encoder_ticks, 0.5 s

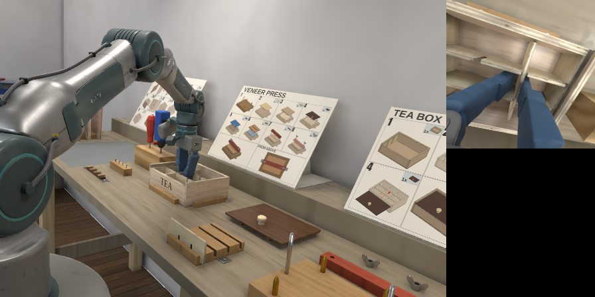R joints 10 59 55 1 66 35, 748 -127 36, -1 2 -100, 72 70 0, 13. Torso joints 168. Base. Camera -380 -326 398, 97 7 -22, 9 -99 9
2165,2724,2672,2058,2800,2447,13,168,0,0,2048

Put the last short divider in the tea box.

2163,2709,2655,2058,2833,2450,13,168,0,0,2048
